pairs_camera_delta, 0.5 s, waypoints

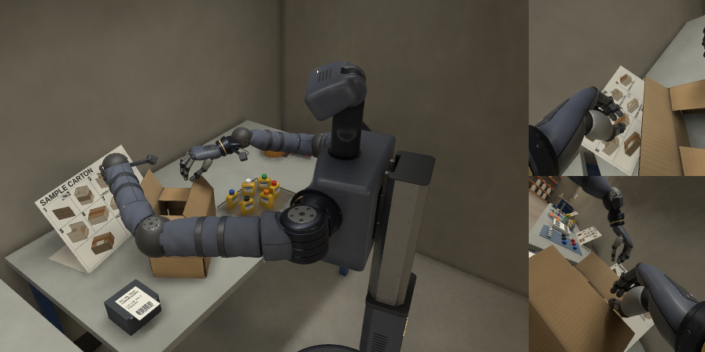R -253 4 1493, -52 80 30, -77 -29 -56, 8, tips 15 35 124, 21 58 125, 4 58 125, -12 59 121, -27 61 109. L -453 28 1416, -9 68 73, 42 69 -59, 10, tips 15 -34 125, 21 -59 125, 4 -60 125, -13 -60 121, -28 -62 109. Base. Camera 1088, -2 -84 -54

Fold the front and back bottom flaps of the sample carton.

R: position x=+36 y=+19 z=-17 rotation rx=+5.9 ry=-1.9 rz=-19.4 grip=+4 thumb thumb_x=+1 thumb_y=-2 thumb_z=+0 index index_x=+0 index_y=+1 index_z=+0 middle middle_x=+0 middle_y=+1 middle_z=+0 ring ring_x=+0 ring_y=+1 ring_z=+0 little little_x=+0 little_y=+1 little_z=+0 | L: position x=+3 y=+8 z=+16 grip=-1 thumb thumb_x=+0 thumb_y=+0 thumb_z=+0 index index_x=+0 index_y=+0 index_z=+1 middle middle_x=+0 middle_y=+0 middle_z=+0 ring ring_x=+0 ring_y=+0 ring_z=+0 | base forward=+0 left=+0 turn_left=+0.0
